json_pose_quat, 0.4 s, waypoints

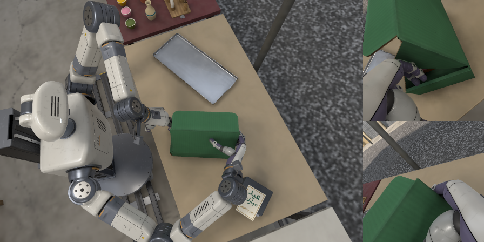R 623 -129 198, -32 88 -36, 94 25 -22, 96, tips 16 -9 123, 21 98 126, 4 105 126, -13 107 121, -28 103 103. L 377 -34 161, -17 0 -99, -99 1 17, 72, tips 15 -3 124, 24 -90 125, 6 -91 125, -10 -40 66, -21 -39 60. Base. Camera 452 -320 1029, 2 32 -95, 98 -20 -4
{"right": {"position": [0.623, -0.129, 0.198], "rotation": [0.499, -0.550, -0.614, -0.268], "gripper": 0.096, "thumb": [0.016, -0.009, 0.123], "index": [0.021, 0.098, 0.126], "middle": [0.004, 0.105, 0.126], "ring": [-0.013, 0.107, 0.121], "little": [-0.028, 0.103, 0.103]}, "left": {"position": [0.377, -0.034, 0.161], "rotation": [0.061, 0.702, -0.707, -0.060], "gripper": 0.072, "thumb": [0.015, -0.003, 0.124], "index": [0.024, -0.090, 0.125], "middle": [0.006, -0.091, 0.125], "ring": [-0.010, -0.040, 0.066], "little": [-0.021, -0.039, 0.060]}, "base": [0.000, 0.000, 0.000]}

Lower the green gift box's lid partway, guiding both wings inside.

{"right": {"position": [0.623, -0.128, 0.198], "rotation": [0.498, -0.551, -0.614, -0.268], "gripper": 0.092, "thumb": [0.016, -0.008, 0.123], "index": [0.020, 0.091, 0.127], "middle": [0.004, 0.106, 0.125], "little": [-0.028, 0.104, 0.102]}, "left": {"position": [0.376, -0.035, 0.161], "gripper": 0.073, "thumb": [0.015, -0.002, 0.125], "index": [0.024, -0.091, 0.126], "middle": [0.006, -0.091, 0.126], "ring": [-0.010, -0.040, 0.067]}}
